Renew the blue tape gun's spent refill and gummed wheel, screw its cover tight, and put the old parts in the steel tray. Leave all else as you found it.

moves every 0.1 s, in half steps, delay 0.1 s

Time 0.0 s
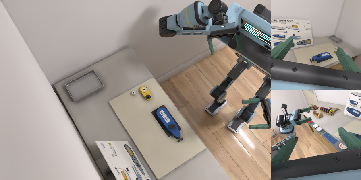C562 R596763436511529405401513493110e537799505 L610777367400508496497510599110e696840348

hold
B504500500
B513502498
B526503497
B539505495
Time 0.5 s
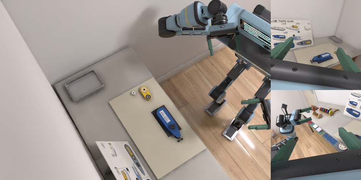C562 R595762434510529405401512493110e536799504 L608777365400507496497511599110e694840346

B549506494
B557507493
B562507493
B564508492
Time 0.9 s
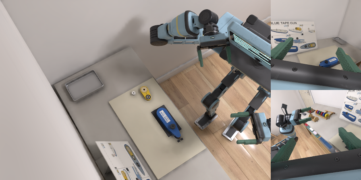C562 R580762418508529405401512495110e524799490 L592777348400508498499511599110e680840330

B563508492
B558507493
B551506494
B542505495
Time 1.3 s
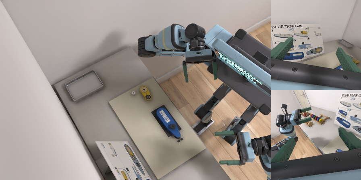C562 R561763396506529405401513497110e505799469 L571778327400508501501510599110e656840305

B532504496
B519502498
hold
hold
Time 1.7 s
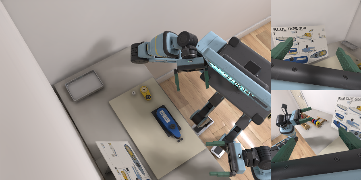C562 R554763389506529405401513498110e499799463 L563778320400508501502510599110e649840297

hold
hold
hold
hold
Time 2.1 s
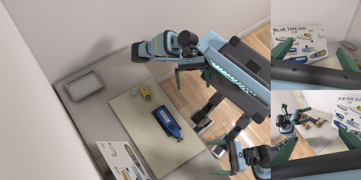C562 R555763390506529404401513498110e499799463 L564777321400508501502510599110e649840298

hold
R500498500 L500498500
R500490500e502490504 L500490500e502490499
R501478502e503478507 L501478502e506476499
R503466503e504466509 L503464501e509462500
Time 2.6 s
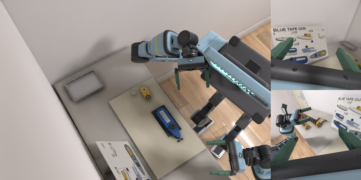C562 R555762390506529404401513498110e499798463 L564776321400508501502510599110e649839298

R503456501e505458506 L503454501e507454501
R500446500498500501500e506452504 L500446500498500501500e504446498
R500448500e505454502 L500448500e502448499
R500454500e504458505 L500454500e503454501
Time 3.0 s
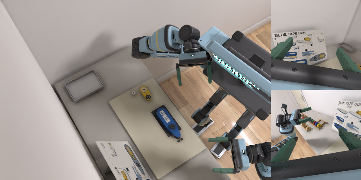C562 R555752391506529404401512498110e500789464 L564767321400507501502511599110e650829297

R500458500e504460505 L500458500e505456502
R500458500e504460505 L500458500e505456502
R500458500e504460505 L501456502e505456502
R500458500e505460506 L501458502e506456504
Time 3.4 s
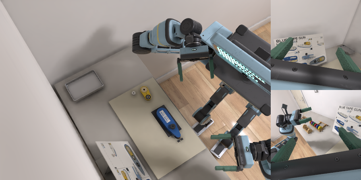C562 R555741391506528404401512498110e501778465 L565756321400507501502511599110e651817298

R500456500e505458506 L500456500e506454504
R500454500e505456506 L500456500e506454504
R498458501e506458508 L500458500e508456503
R498460501e506462508 L500460500e509458505
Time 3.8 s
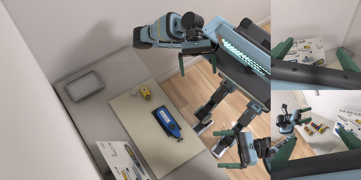C562 R555733391506528404401512498110e502771466 L565747321400507501502511599110e652809298

R498460501e506460508 L499460498e510456507
R499466498e508464512 L499466498e515460509
R498478496e507476515 L499480498502500499500e518472510
R497494497502500499500 L497494497e512488508
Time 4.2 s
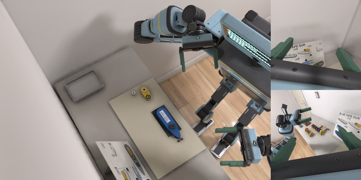C562 R555724391505528404401512498110e504763469 L565739321400507501502511599110e654800300

L497502497
hold
hold
hold
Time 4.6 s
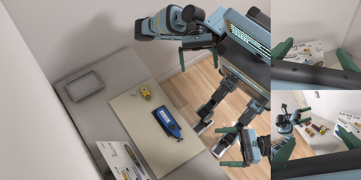C562 R554724390506529405401513498110e504762470 L564739320400508501502510599110e656799301

L501498502
R499500498501500497500
R495506494503504492500
R489518485509506485500
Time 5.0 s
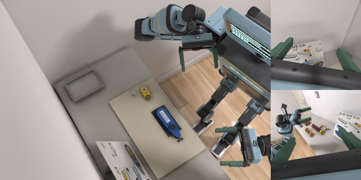C562 R554724390506529405401513498110e504762470 L564738321400508501502510599110e656799301

R481530478513510476500
R475542469518514468500e500516480
R470556463522520461500e500522476
R468570458528524455500
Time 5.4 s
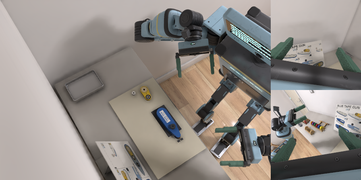C562 R551730386505537407405529507110e504764468 L564738321400508501502511599110e656799300

R464582455531530451500
R464596455535534447500
R466610458539540445500
R470622463542546448500
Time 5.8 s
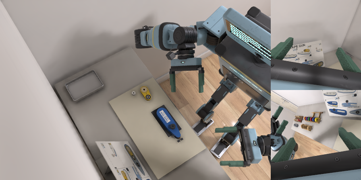C562 R543747376503556417425557535110e504770463 L564738321400508501502510599110e656799300

R474632468543550450500
R480638474545552453500
R486642484545554458500
R493642494545556464500
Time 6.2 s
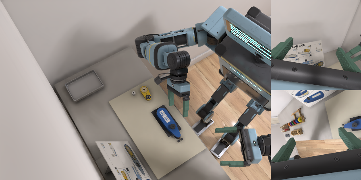C562 R538775369502578438469560574110e506778457 L564738321400508501502511599110e656799300

R497640503546558470500
R500632511545556478500
R506622517541552484500
R508610523536548488500
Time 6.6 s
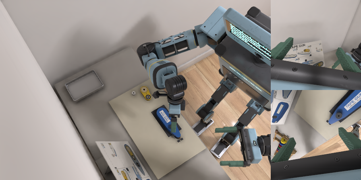C562 R537805369502594466517534593110e509788452 L564738321400508501502511599110e656799300

R510598526534542493500e513530490
R510584526530536498500e511522491
R510566522524530500500e511520491
R509552520518524501500e510518493
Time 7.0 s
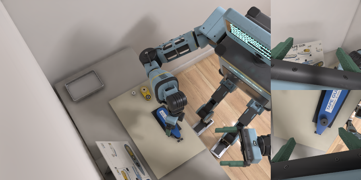C562 R539826374501599489548509587110e512795449 L564738321400508501502511599110e656799300

R505536515513516501500
R504520509507510501500
R502508504
hold
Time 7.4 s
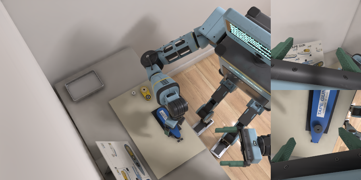C562 R540834378500600500559500581110e514798448 L564738321400508501502511599110e656799300

hold
R501512502502506499460e496494502
R502528505502512499460e494490507
R502540505500516500460e499502512
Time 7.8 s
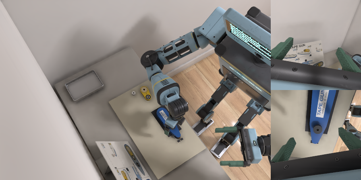C562 R540836378500600500561500579103e514798448 L564738321400508501502511599110e656799300

R502546505500516500460
R502542505500510500467
R501528502
R500514500
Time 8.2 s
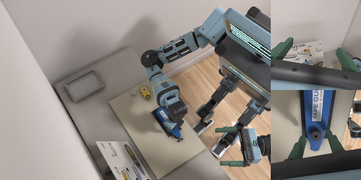C562 R541845379500600500569500573041e515801451 L564738321400508501502511599110e656799300

hold
hold
hold
R500500500500500500460
R500500500500500500460
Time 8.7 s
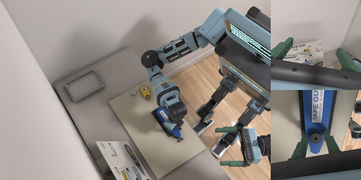C562 R541846379500600500569500573042e515801451 L564738321400508501502511599110e656799300

R500500500500500500460
hold
hold
hold
R500500500500476500500
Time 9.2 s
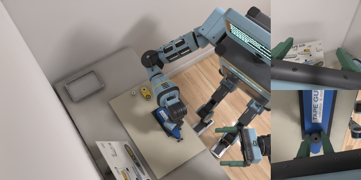C562 R541846379500600500569500573026e515801451 L564738321400508501502511599110e656799300

R500500500500432500500
R500500500499400498500
R500500500499390498500
R500500500499388498500
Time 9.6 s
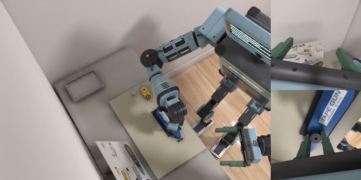C562 R541846379500600500522500598026e514799450 L564738321400508501502511599110e656799300

R498500501500388500500e488472499
R498500501500388500500
R498500501500390500500
R498498501499390498500
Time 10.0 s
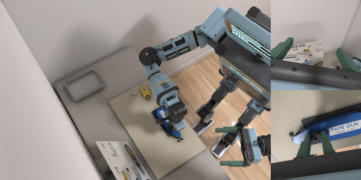C562 R541846379500600500435500576026e511792450 L564738321400507501502511599110e656799301

R498498501499390498500
R498500501500388500500 L500500500
R498500501500388500500e492476497
R498500501500390500500
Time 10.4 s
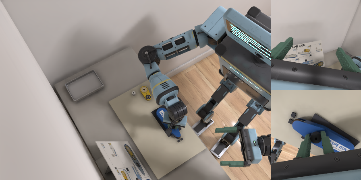C562 R541846379500600500401500514026e510790449 L564738321400508501502511599110e656799301

R496500502500390500500
R496500502500388500500
R496500502500388500500
R496500502500390500500
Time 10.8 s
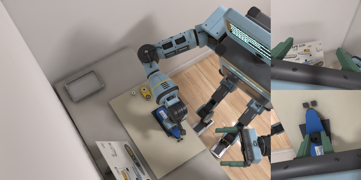C562 R542846379500600500422500437026e509786449 L564738321400507501502511599110e656799300

R496500502500390500500e496478495
R496500500500390500500
R496500500500388500500
R496500500499388503500
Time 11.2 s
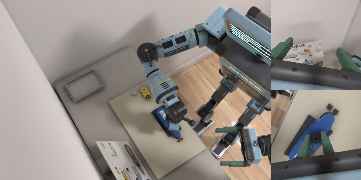C562 R542846379501600500493500400026e508782448 L564738321400507501502511599110e656799300

R496500500499390503500
R496500500498390501500
R497500499500388500500e498480495
R497500499501388502500
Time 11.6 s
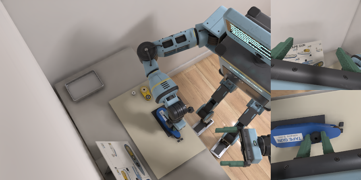C562 R541846379501600500576499435025e508778448 L564738321400508501502511599110e656799300

R497500499501390502500
R497500499501390502500
R497500499501388502500
R497500499501412502500
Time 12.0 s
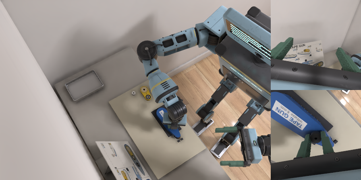C562 R542846379501600500600499501025e507776447 L564738321400507501502511599110e656799301

R497500499501458502500
hold
hold
R497500499499500503515
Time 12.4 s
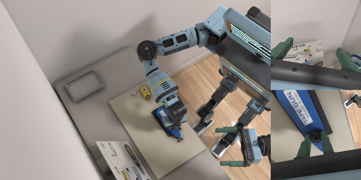C562 R542846379501600500595499530025e507775447 L564738321400508501502511599110e656799300

R497500499499500503513
R499500498501500502500
hold
R500500500500508500500
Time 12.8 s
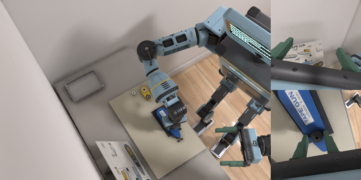C562 R541846379500600500595500530038e507775447 L564738321400508501502511599110e656799300

R500500500500546500500
R501500502500588500500e499502503
R501500502500608500500
R500500500500612500500
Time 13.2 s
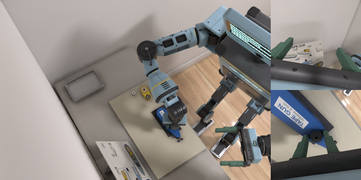C562 R541846379500600500599500487038e507776447 L564738321400508501502511599110e656799300

R500500500500614500500
R500500500500614500500
R501500502500612500500
R500500500500612500500
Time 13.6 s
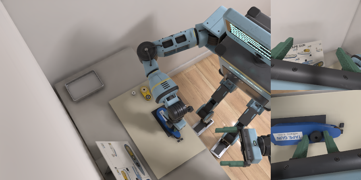C562 R541846379500600500557500418038e508779448 L564738321400508501502511599110e656799300

R500500500502612499500
R500500500500612500500e502510499
R502500499500612500500
R500500500500612500500
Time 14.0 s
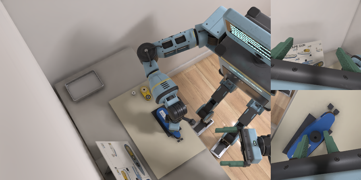C562 R541846379500600500477500403038e508782448 L564738321400508501502511599110e656799300

R500500500501614502500
R500500500501614502500
R500500500500612500500
R500500500500612500500
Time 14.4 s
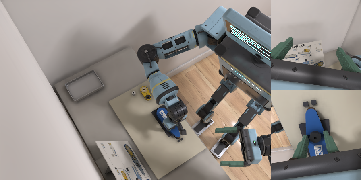C562 R541846379500600500412500452038e509785449 L564738321400508501502511599110e656799300

R500500500500612500500e503512503
R502502499500612500500
R500500500501612502500
R501500502501612502500
